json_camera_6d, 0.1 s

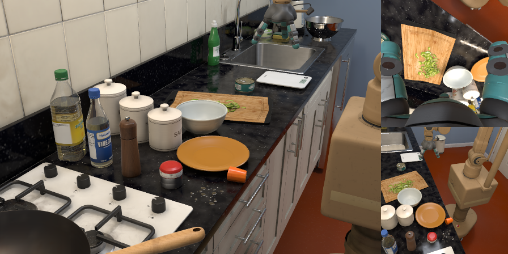R 300 -300 1423, 1 90 43, -46 38 -80, 133, tips 0 -80 120, 70 40 120, -70 40 120. Camera 635, -1 -90 -43
{"arm": {"position": [0.300, -0.300, 1.423], "rotation": [0.888, 0.190, -0.419, -0.460, 0.381, -0.802], "gripper": 0.133, "thumb": [0.000, -0.080, 0.120], "index": [0.070, 0.040, 0.120], "middle": [-0.070, 0.040, 0.120]}}

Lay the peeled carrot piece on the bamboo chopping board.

{"arm": {"position": [0.297, -0.292, 1.416], "rotation": [0.888, 0.191, -0.420, -0.461, 0.381, -0.802], "gripper": 0.128, "thumb": [0.000, -0.073, 0.120], "index": [0.064, 0.036, 0.120], "middle": [-0.064, 0.036, 0.120]}}
